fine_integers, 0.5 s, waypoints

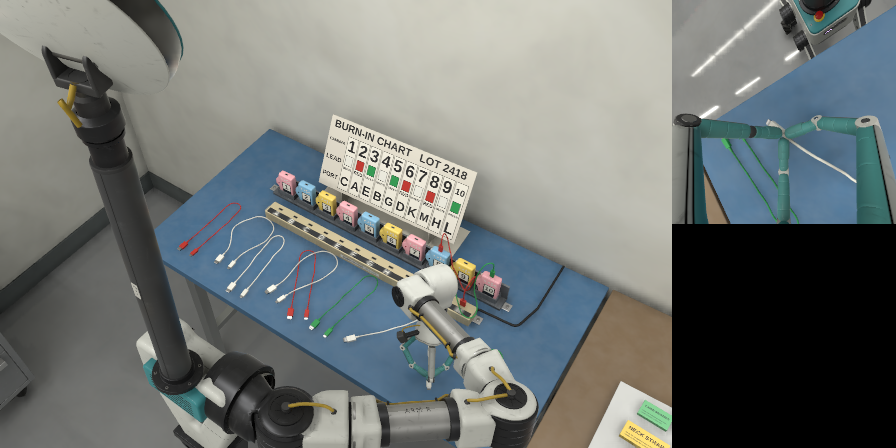R 439 -279 812, -29 -17 -94, 81 48 -34, 5, tips 0 -9 168, 7 4 168, -8 4 168. Base. Camera -284 -604 2300, 51 41 -75, 59 -81 -4
43942,-27861,81168,-14531,-25501,4481,498,0,-935,16761,739,400,16770,-789,416,16762,0,0,0

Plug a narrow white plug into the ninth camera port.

44166,-27746,81590,-14526,-25486,4502,0,0,-169,16364,51,19,16329,-100,32,16323,3,-2,-1
